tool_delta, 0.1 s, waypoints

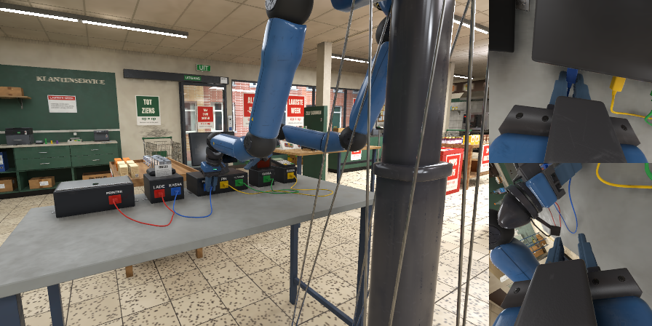R 1 166 1091, -71 57 -40, 50 82 28, 28. L -155 278 1135, -17 94 29, 87 1 49, 16. Base. Camera 320, 0 15 99, 100 1 0

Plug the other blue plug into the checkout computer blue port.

R500501500499501501500 L500501500498501501516 B500500500
